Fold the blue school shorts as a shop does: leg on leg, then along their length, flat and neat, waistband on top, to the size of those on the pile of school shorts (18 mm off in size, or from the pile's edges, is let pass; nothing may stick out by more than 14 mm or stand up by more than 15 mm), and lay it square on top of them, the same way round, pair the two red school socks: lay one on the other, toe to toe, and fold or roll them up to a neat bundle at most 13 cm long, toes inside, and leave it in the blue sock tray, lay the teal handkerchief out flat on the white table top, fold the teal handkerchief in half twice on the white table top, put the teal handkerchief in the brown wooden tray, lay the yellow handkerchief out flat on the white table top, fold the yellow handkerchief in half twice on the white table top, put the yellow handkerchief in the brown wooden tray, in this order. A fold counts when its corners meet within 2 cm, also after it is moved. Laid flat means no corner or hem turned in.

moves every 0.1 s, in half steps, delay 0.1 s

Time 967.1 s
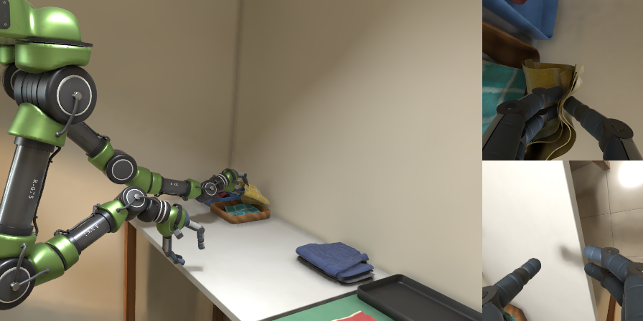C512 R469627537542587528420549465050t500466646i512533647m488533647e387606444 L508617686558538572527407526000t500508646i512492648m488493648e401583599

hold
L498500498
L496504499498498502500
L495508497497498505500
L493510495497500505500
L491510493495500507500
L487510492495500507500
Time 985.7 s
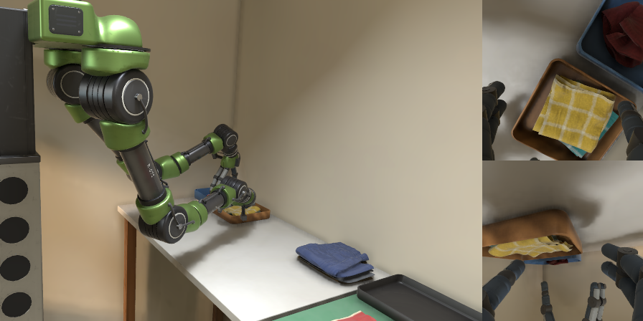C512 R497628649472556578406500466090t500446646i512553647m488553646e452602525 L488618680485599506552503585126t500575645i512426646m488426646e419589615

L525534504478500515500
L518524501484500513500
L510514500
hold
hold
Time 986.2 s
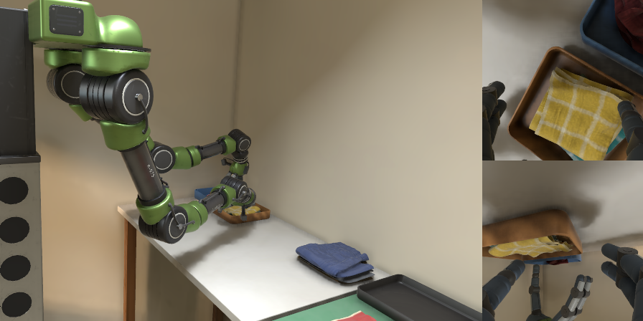C512 R497628649472556578406500466090t500446646i512553647m488553646e452602525 L493625681473596490550523583126t500575645i512426646m488426646e428578622

hold
L499506494
L501516492
L501524492
L501524494
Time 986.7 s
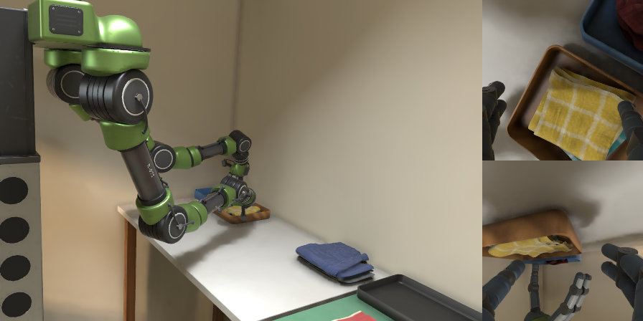C512 R497628649472556578406500466090t500446646i512553647m488553646e452602525 L493626680473596490551523583126t500575645i512426646m488426646e428578622

L499522496
L498520498
L498520498
L498518498
L500518498
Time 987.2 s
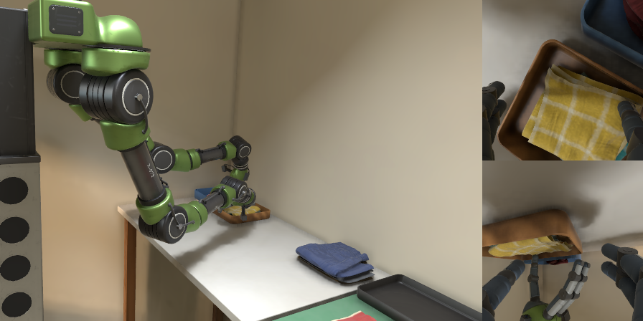C512 R497628649472556578406500466090t500446646i512553647m488553646e452602525 L493631680473596490551522583126t500575645i512426646m488426646e428578622

L500516498
L498514498
L498510498
L498508498
L500506498
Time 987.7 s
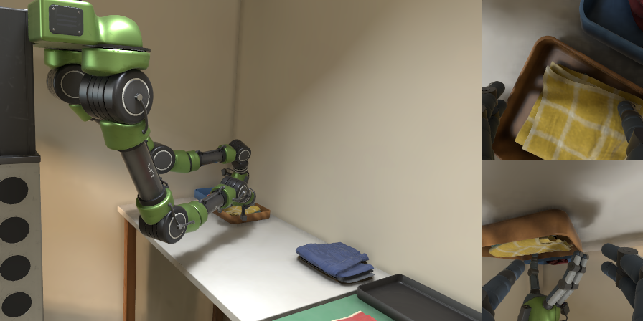C512 R497628649472556578406500466090t500446646i512553647m488553646e452602525 L493635680473596490551522583126t500575645i512426646m488426646e428579622

hold
hold
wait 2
L500500498
L502500500
L506500501t500501500
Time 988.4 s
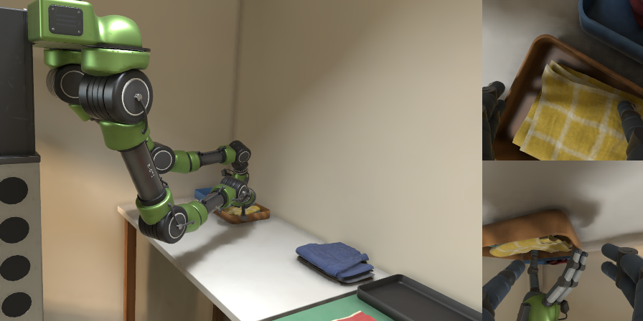C512 R497628649472556578406500466090t500446646i512553647m488553646e452602525 L494636680474596491551522584126t500575645i512426646m488426646e428579621

L506500501
L508500501
L506502501
L508502501
L506502501
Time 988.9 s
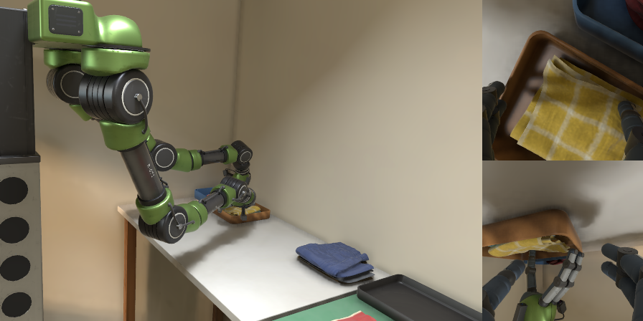C512 R497628649472556578406500466090t500446646i512553647m488553646e452602525 L495636681474596491550522584126t500575646i512426646m488426646e429576622

L506500499
hold
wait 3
L498498498
L498494498
L500488498
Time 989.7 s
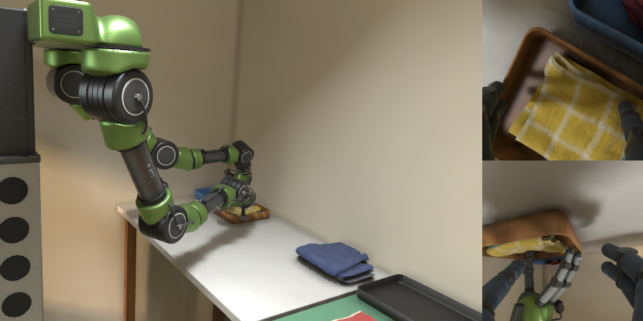C512 R497628649472556578406500466090t500446646i512553647m488553646e452602525 L496636682474596491550522584126t500575646i512426646m488426646e431575623

L500482498
L499478496t500500499
L497476496t500499500
L497474496
L498472498
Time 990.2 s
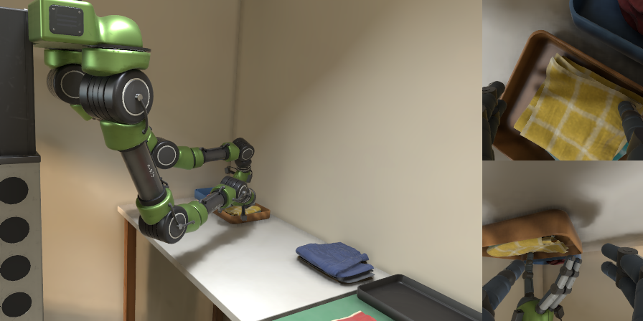C512 R497628649472556578406500466090t500446646i512553647m488553646e452602525 L497633682474596490551522583126t500575645i512426646m488426646e431574623

L498472498
L498472498
L498474498
L498476498
L500480498
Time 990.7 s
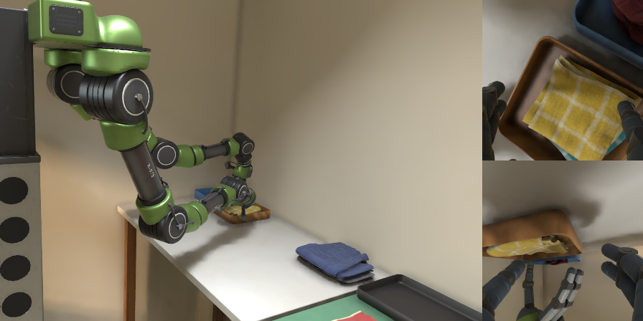C512 R497628649472556578406500466090t500446646i512553647m488553646e452602525 L496627682474596490551522583126t500575645i512426646m488426646e431574623

L499484496
hold
hold
hold
R500494486500500498500t500495500i500504500m500504500 L496494499499496496500
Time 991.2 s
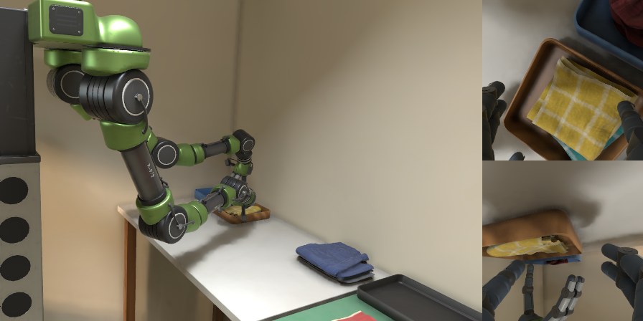C512 R497628649472556578406500466090t500446646i512553647m488553646e452602525 L496625681473596490551522583126t500575645i512426646m488426646e431574623

R500490472497500496500t500487500i500513500m500513500 L495490497499492494500
R501486451495500495500t500483501i500515501m500516501 L491486495498486488500
R501482439495500493500i500512501 L491482491498482486500
R501480429495500491500t500491499i500509499m500509499 L488480490499480482500
R503478427495500491500 L488480490499478482500
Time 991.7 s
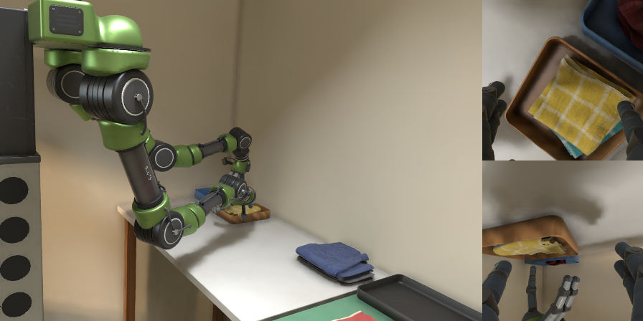C512 R498626641474559576406503466124t500429647i512570648m488570647e450604521 L496623681481597487545520587126t500575645i512426646m488426646e429577623

R503476427493500491500m500503500 L486484490499478482500
R503476429493500491500 L489484492497478482500
R503476429493502491500 L489486492497478482500
R503478429495502491500 L488490490497478482500
R503478429495500491500 L488492490499478480500
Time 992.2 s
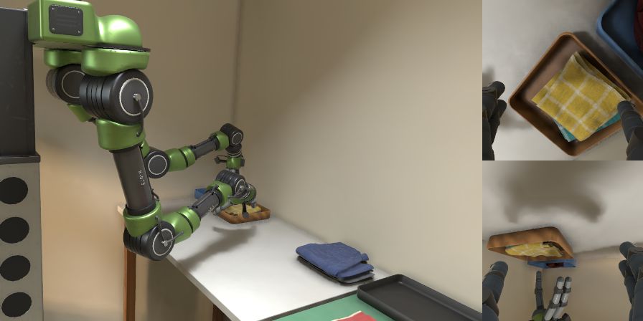C512 R499621626479564574406507467126t500425646i512573647m488574647e446608511 L494619679497599485532516593126t500575645i512426646m488426646e423583621

R503478429492500489500 L488496488501478480500
R503478429490500489500 L488496488501476478500
R504476431488502488500 L488498488503476477500
R504478431488502488500 L486500488503474477500
R502478433488502488500 L486502488505476477500
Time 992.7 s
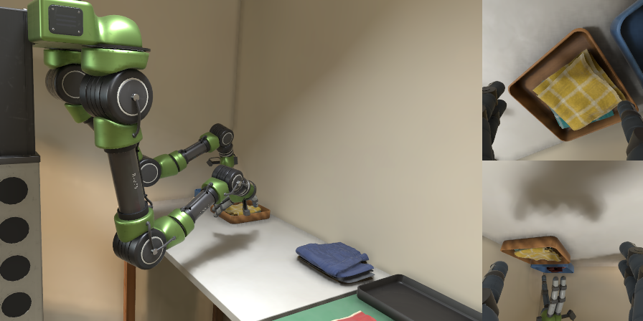C512 R500616611485571569407513467126t500425646i512573647m488574647e441610503 L492619677515598486518511598126t500575645i512426646m488426646e416590618

R502478433488502488500 L488502486505474477500
R502478435488502488500 L488502486505476477500
R503478437488502486500 L490502485505476477500
R505480439488502486500 L488502486505476477500
R503480443490502485500 L490504485503474477500
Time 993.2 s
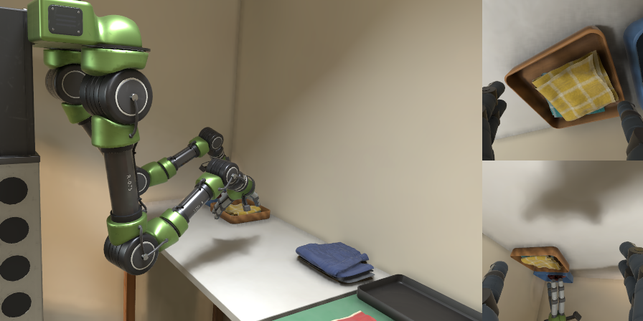C512 R501612597493577563408519467126t500425646i512573647m488574647e438611498 L490619675534594494501506600126t500575645i512426646m488426646e408597612

R506480446490502487500 L490504485505474477500
R504482449488502488500 L490506487507476477500
R505482451488502488500 L490506485509476476500
R505484451490502487500 L490508487509476478500
R507484452490502487500 L490510485509476478500
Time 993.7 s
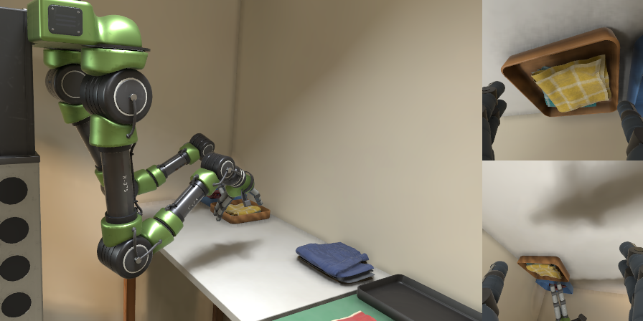C512 R502608585502583556409525466126t500425646i512573647m488574647e435611494 L488621672550587506483503598126t500575645i512426646m488426646e400603605

R505486455490504489500 L492512485511476478500
R506486459490504487500 L492514485511474478500
R506486461490504487500 L492516487511474478500
R505488465490502487500 L492516487511476478500
R504490471491502491500 L494514489509480482500
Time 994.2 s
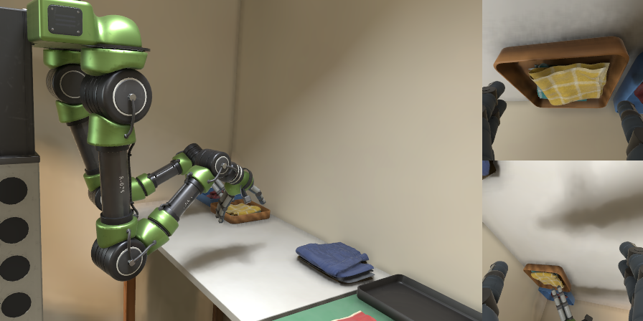C512 R504606576511586550411531466126t500425646i512573647m488574647e432612491 L487623670560577522465500594126t500575645i512426646m488426646e392607597

R503492479493502493500 L495512491506484487500
L499506494505490491500
hold
R500498498
hold
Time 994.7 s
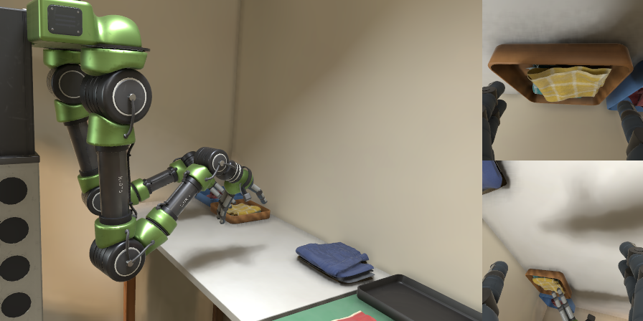C512 R505605573515587547412533466126t500425646i512573647m488574647e431612491 L487625669564570531456500590126t500575646i512426646m488426646e388609592

hold
hold
hold
R500500500
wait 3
R498500498 L501498496498502502500
L507498491499504504500
L514496484497508507500
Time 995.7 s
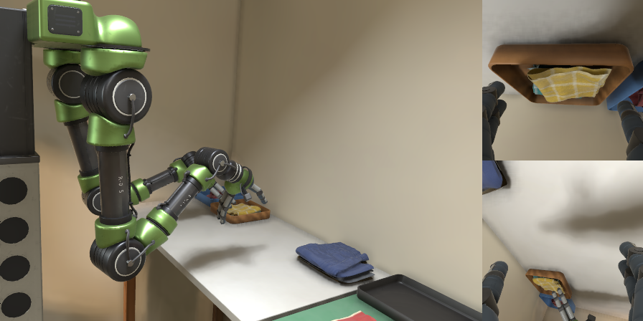C512 R505605573515587547412533466126t500425646i512573647m488574647e431612491 L487625669563571530457500590126t500575646i512426646m488426646e388609592

L519496479497510509500
L523496476495512509500
L525496476495512509500
L523496476495512509500
L523494476498512510500
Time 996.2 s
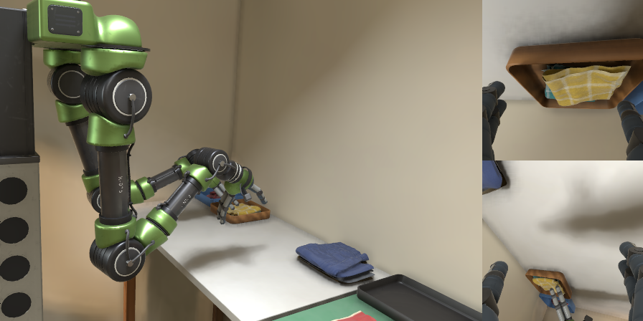C512 R505605573515587547412533466126t500425646i512573647m488574647e431612491 L491625664561576524464500593126t500575646i512426646m488426646e391608594

L523496476498512510500
L523496476497510509500
L519496479497508507500
L516496483497508507500
hold
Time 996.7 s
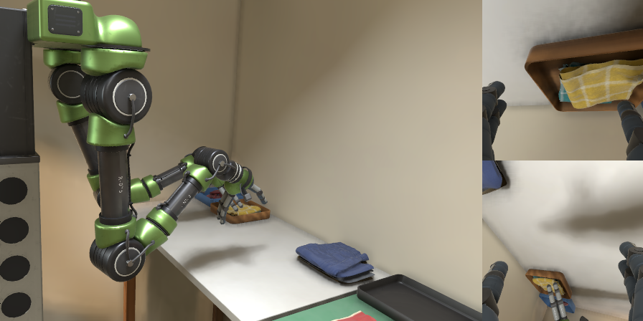C512 R505605573515587547412533466126t500425646i512573647m488574647e431612491 L496625659557580518471500596126t500575646i512426646m488426646e396607595

L503498495
hold
hold
L499496504498504502500
L497492509497508507500
L498486516494516513500
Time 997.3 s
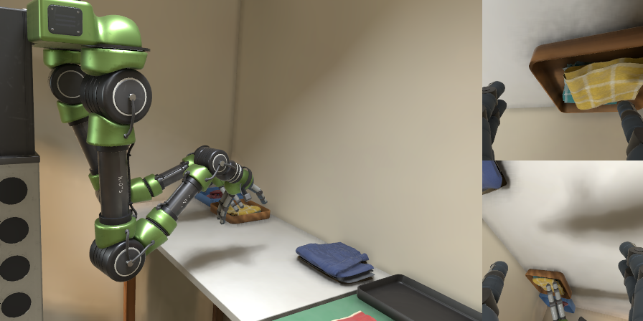C512 R505605573515587547412533466126t500425646i512573647m488574647e431612491 L497624659556582515474500597126t500575646i512426646m488426646e397606596

L497484523493520517500
L498482527491524520500
L496484527489524522500
L496486529489524522500
L496486527491524522500
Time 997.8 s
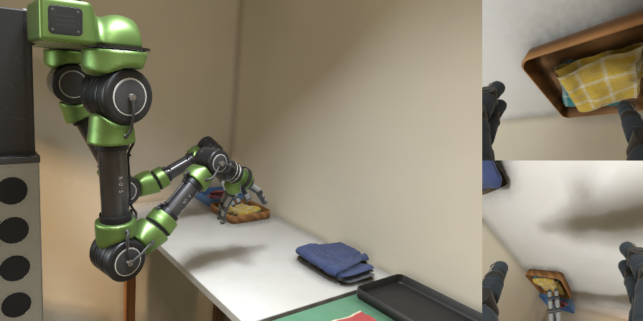C512 R505605573515587547412533466126t500425646i512573647m488574647e431612491 L497622664546589502489504599126t500575646i512426646m488426646e403602602

L498490527491524522500
L498494525493526523500
L498496525495526523500
L497498523497524523500
L499500522497524523500
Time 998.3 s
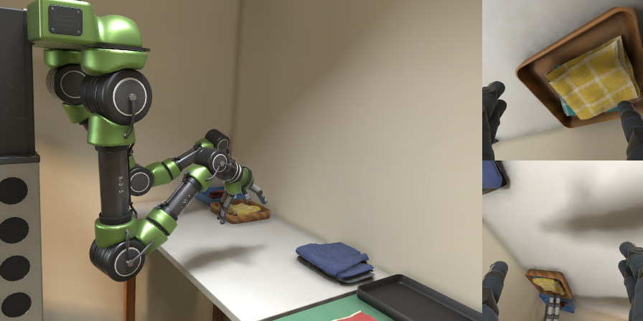C512 R505605573515587547412533466126t500425646i512573647m488574647e431612491 L496621669529595489507509599126t500575646i512426646m488426646e411596610

L499500522498524525500
L499500522500524524500
L497500523500524524500
L497502521499524522500
L499504520499526522500
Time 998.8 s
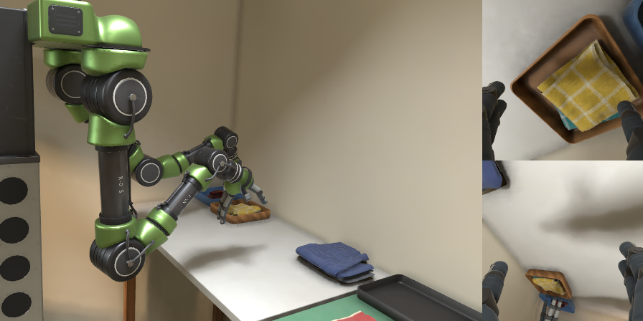C512 R505605573515587547412533466126t500425646i512573647m488574647e431612490 L496621674509598485523513597126t500575646i512426646m488426646e418589617

L500504516499526522500
L500504516499526522500
L500510514499524522500
L498516516501526522500
L499526518503526522500
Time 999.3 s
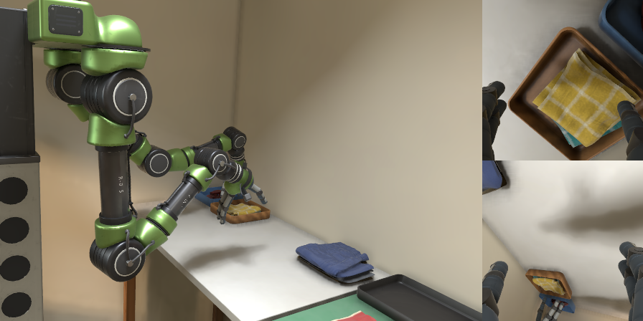C512 R505605573515587547412533466126t500425646i512573647m488574647e431612490 L495623678489598484538519591126t500575646i512426646m488426646e425581621

L498532516505526519500
L498534510504522516500
L499528506504518512500
L498518502
hold
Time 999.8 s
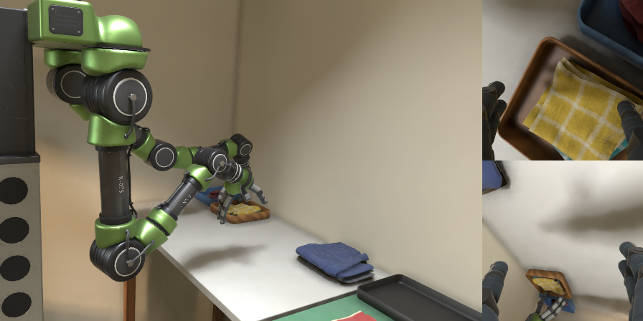C512 R505605573515587547412533466126t500425646i512573647m488574647e431612490 L495630681474596489550523584126t500575646i512426646m488426646e429576623

hold
hold
L500502498
L500508498
L500510500
L502510500
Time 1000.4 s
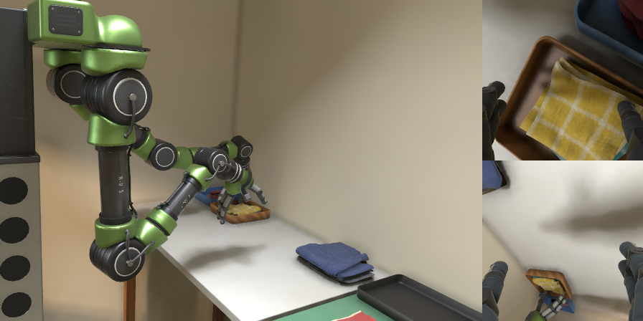C512 R505605573515587547412533466126t500425646i512573647m488574647e431612490 L495631681474596490551523583126t500575646i512426646m488426646e429576623

L502508502
L505506503
L505504503
L505504503
L504502501
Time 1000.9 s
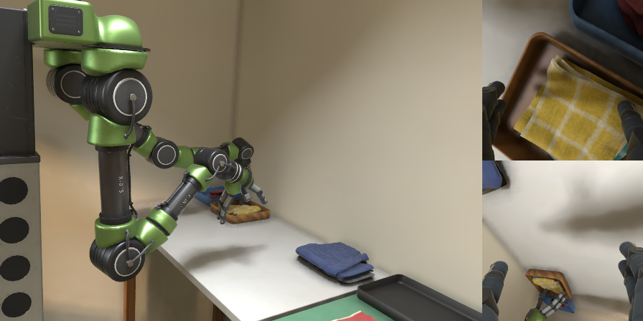C512 R505605573515587547412533466126t500425646i512573647m488574647e431612490 L496633682474596490550523583126t500575646i512426646m488426646e430574624

L504500501
hold
hold
hold
L498496498
L498490498
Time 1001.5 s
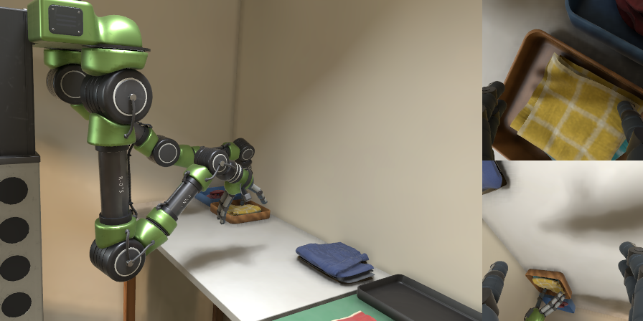C512 R505605573515587547412533466126t500425646i512573647m488574647e431612490 L497634683474596490550523583126t500575646i512426646m488426646e431573624

L498486498
L498482498
L498480498
L500476498
L500474498
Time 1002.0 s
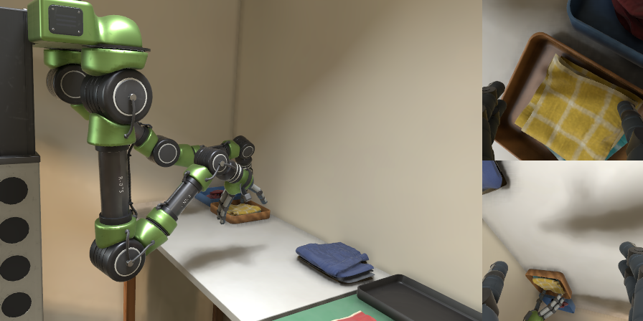C512 R505605573515587547412533466126t500425646i512573647m488574647e431612490 L497631683474596490551522583126t500575646i512426646m488426646e431573624

L498474498
L498480498
hold
L498496498
hold
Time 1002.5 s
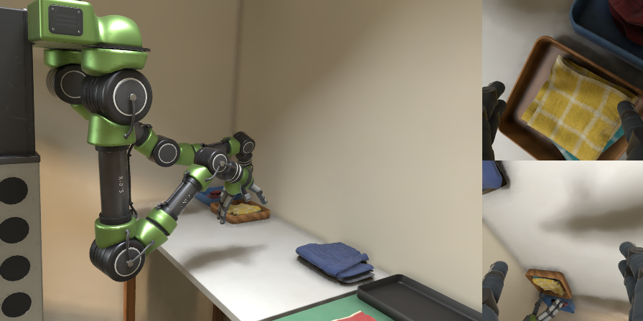C512 R505605573515587547412533466126t500425646i512573647m488574647e431612490 L497627683474596490550523583126t500575646i512426646m488426646e431573624

hold
L498494498502496500500t500492500i500509500m500509500
L496488499502490498500t500488500i500513500m500513500
L494482499503482493500t500489500i500512500m500512500
L492480499503476491500t500489500i500511500m500511500
L492484499503472491500t500489500i500512500m500512500
L492488499505472493500t500489500i500512500m500512500
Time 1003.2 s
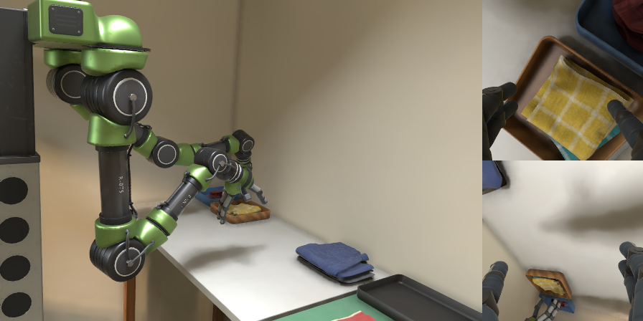C512 R505605573515587547412533466126t500425646i512573647m488574647e431612490 L497625683477597489544520588103t500561646i512441647m488441647e430574624

L491494497505472493500t500490500i500512500m500511500
L493496497507472493500t500489500i500512500m500512500
L493496497507472493500t500489500i500512500m500512500
L493496497507470493500t500489500i500512500m500512500
L491496497505470495500t500489500i500512500m500512500
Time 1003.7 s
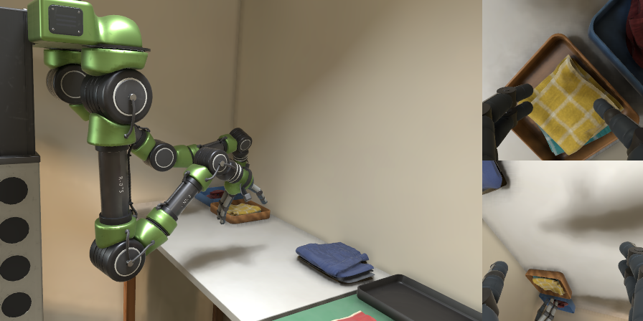C512 R505605573515587547412533466126t500425646i512573647m488574647e431612490 L496624683485598489525514596067t500544646i512460647m488459647e429577623

L491496497505472495500t500488500i500512500m500512500
L491496497507472493500t500488500i500505500m500506500
L489498496507472493500t500494500i500505500m500506500
L489498496507472493500t500498499i500502499m500502499
L489498496507472495500t500494498i500507499m500506499
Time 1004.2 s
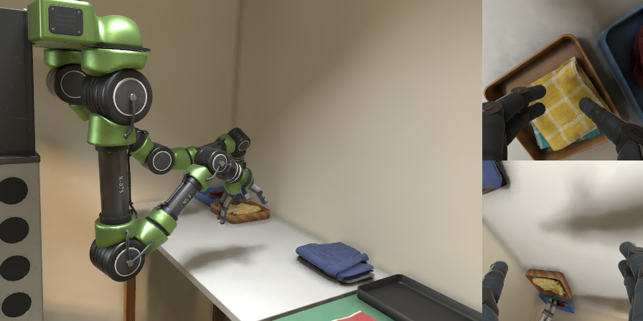C512 R505605573515587547412533466126t500425646i512573647m488574647e431612490 L494623682493599491504509599037t500527646i512473647m488473647e427579621

L491496497507472493500t500497500i500503500m500502500
L491498495507470493500t500495499i500503500m500503500
L491498495505470493500t500501501i500499501m500500501
L491498495505472495500i500499500
L491498497507472495500m500499500
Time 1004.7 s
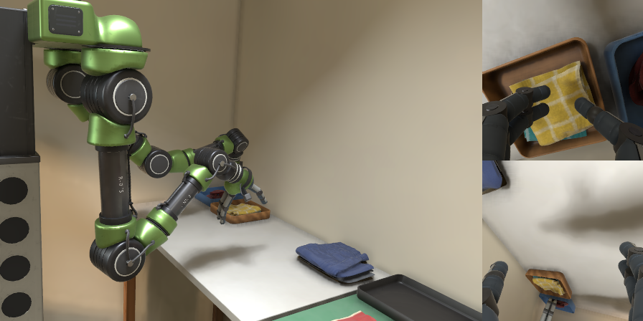C512 R505605573515587547412533466126t500425646i512573647m488574647e431612490 L493623682499600495483505598029t500523645i512477646m488477646e426582619

L491500497510472497500t500501500
L491502497510472497500
L491502497510472498500
L491504497508472499500
L493504497508470499500
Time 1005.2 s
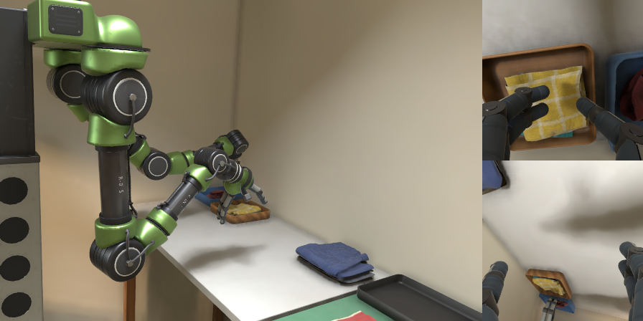C512 R505605573515587547412533466126t500425646i512573647m488574647e431612490 L491623682502600502463499593031t500525646i512476646m488477647e425583618

L494506499510470497500
L493506497510472497500
L491508497510472498500
L491510497508472499500
L492510499508472499500
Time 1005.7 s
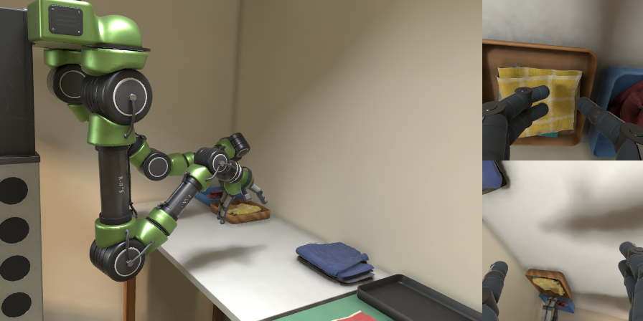C512 R505605573515587547412533466126t500425646i512573647m488574647e431612490 L490625681503600509444494583031t500525646i512476646m488476647e426583616

L492510499510472497500
L492510499510472497500
L491510497510472497500
L494510499508476499500
L496508499506480499500
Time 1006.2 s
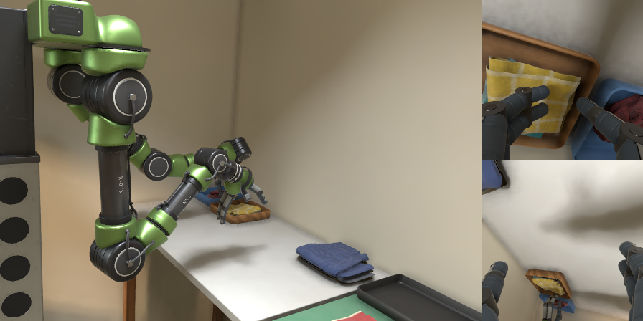C512 R505605573515587547412533466126t500425646i512573647m488574647e431612490 L489628682503599516428491568031t500525646i512476646m488476647e426583616

hold
hold
hold
hold
L498500498497498496500
L500502498497494494500
